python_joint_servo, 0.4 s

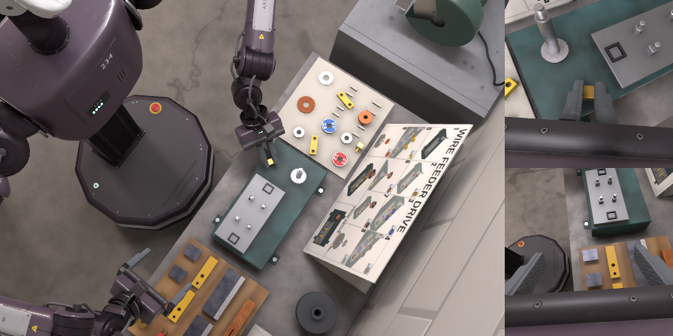R joints 57 78 -50 107 -72 35 -142, 446 -243 203, 5 72 -69, 100 -7 0, 110. L joints 84 64 -111 126 -25 -32 -81, 480 126 72, 58 -34 -74, -51 -86 0, 13. Torso joints 724. Base. Camera 633 -167 1401, -13 18 -97, 82 57 0
right.servo_j([0.995, 1.367, -0.878, 1.862, -1.260, 0.606, -2.482])
right.gripper.move(0.110)
left.servo_j([1.460, 1.111, -1.939, 2.195, -0.442, -0.563, -1.411])
left.gripper.move(0.013)
torso.move(0.724)
base.move(0.000, 0.000, 0.000)

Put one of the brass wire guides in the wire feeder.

right.servo_j([0.993, 1.368, -0.878, 1.862, -1.258, 0.606, -2.483])
left.servo_j([1.515, 1.103, -1.943, 2.217, -0.496, -0.563, -1.347])
left.gripper.move(0.000)
